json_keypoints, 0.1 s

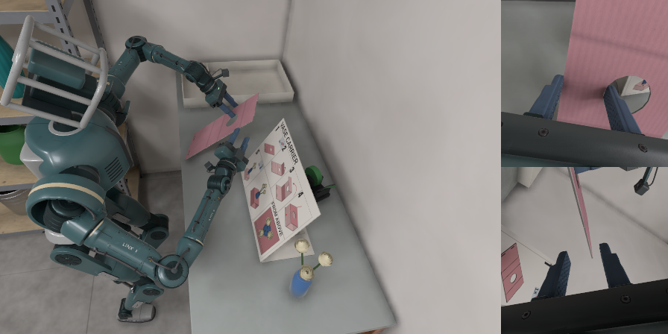R 529 97 241, 41 89 17, -68 18 71, 40. L 514 294 201, 69 -17 -71, -25 -97 0, 54. Base. Camera 427 -729 1018, 11 65 -75, 99 -10 6
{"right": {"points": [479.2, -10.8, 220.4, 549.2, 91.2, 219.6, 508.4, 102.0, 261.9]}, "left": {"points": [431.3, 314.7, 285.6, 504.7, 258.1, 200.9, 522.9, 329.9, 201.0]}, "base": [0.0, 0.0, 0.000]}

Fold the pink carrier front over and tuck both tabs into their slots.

{"right": {"points": [478.9, -10.6, 220.4, 548.8, 91.3, 219.7, 508.0, 102.1, 262.0]}, "left": {"points": [431.1, 315.9, 285.0, 505.9, 265.6, 200.3, 520.6, 323.8, 200.0]}}
